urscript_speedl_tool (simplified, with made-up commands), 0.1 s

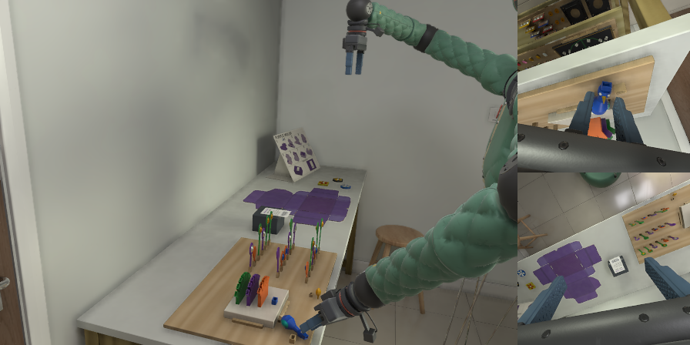R 342 24 1498, 0 100 0, -49 0 -87, 110. L 147 638 879, -62 72 30, -67 -29 -68, 28. Camera 688, 1 26 96, 100 -3 0

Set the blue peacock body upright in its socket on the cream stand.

right: speedl(in_tool([0.000, 0.000, 0.000, 0.00, 0.00, 0.00]), a=5)
right: rq_move(0)
left: speedl(in_tool([-0.002, 0.000, 0.042, 0.03, -0.01, 0.03]), a=5)
left: rq_move(190)
